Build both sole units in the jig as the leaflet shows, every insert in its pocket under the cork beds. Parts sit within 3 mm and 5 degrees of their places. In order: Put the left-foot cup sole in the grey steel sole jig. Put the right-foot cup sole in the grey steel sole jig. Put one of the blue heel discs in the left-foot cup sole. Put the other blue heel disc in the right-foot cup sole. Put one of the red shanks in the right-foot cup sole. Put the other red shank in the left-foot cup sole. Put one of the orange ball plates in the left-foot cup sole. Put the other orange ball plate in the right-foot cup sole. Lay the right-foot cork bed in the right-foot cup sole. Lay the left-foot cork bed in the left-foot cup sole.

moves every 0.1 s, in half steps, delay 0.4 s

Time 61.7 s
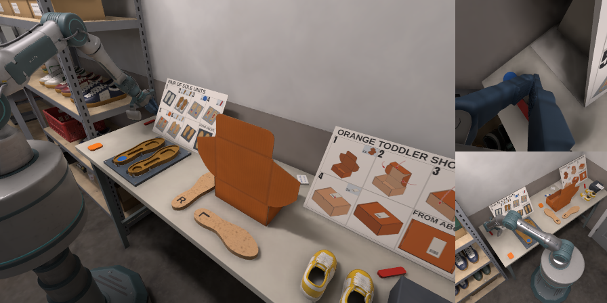C533 R400641563550581530502534406000e355521476

R502506507
R501506502
R500504500
R500506498
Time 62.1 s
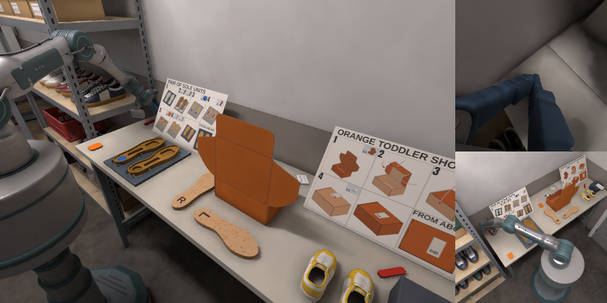C533 R400645575550582530501533406000e354534480

R501504496
R500502494
R499498485
R496498474
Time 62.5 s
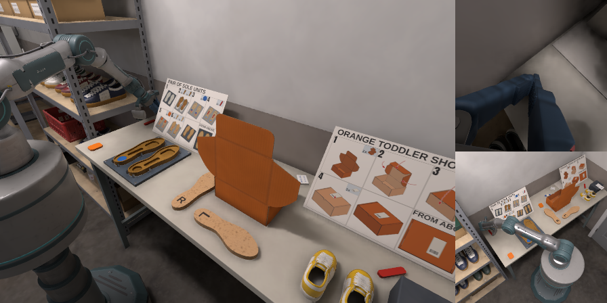C533 R401647576549582530501534406000e355538480

R493500463
R490498456
R492498451
R492496451
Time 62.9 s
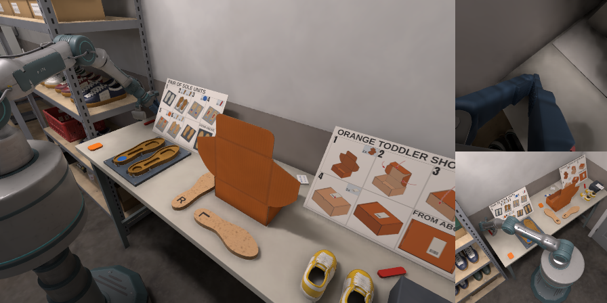C533 R401648576549581530501534406000e354537480

R491498446
R490496448
R492496451
R491498454
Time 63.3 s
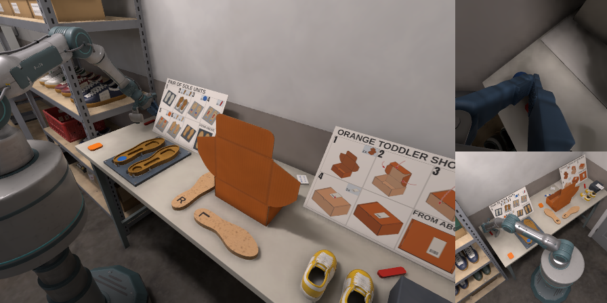C533 R399648568549581531502534406000e354530479

R493498461
R494496468
R497488479
R499484489
